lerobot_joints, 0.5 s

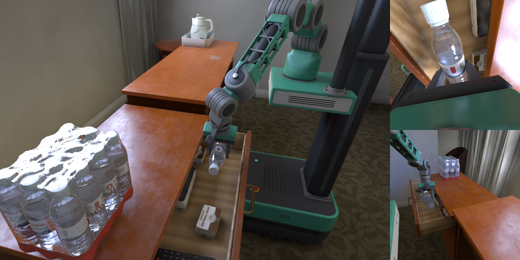R joints -63 52 21 60 20 62 -42, 346 415 669, 1 -33 -94, 100 -1 1, 52. Torso joints 446. Camera 267 1168 1228, 19 -83 -52, -97 -24 3
{"j1.pos": -63.0, "j2.pos": 52.2, "j3.pos": 21.0, "j4.pos": 60.2, "j5.pos": 19.6, "j6.pos": 62.4, "j7.pos": -42.4, "grip.pos": 47, "t1.pos": 446.2}

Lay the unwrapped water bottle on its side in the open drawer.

{"j1.pos": -62.9, "j2.pos": 63.0, "j3.pos": 20.4, "j4.pos": 53.1, "j5.pos": 18.0, "j6.pos": 59.9, "j7.pos": -41.3, "grip.pos": 44, "t1.pos": 446.4}
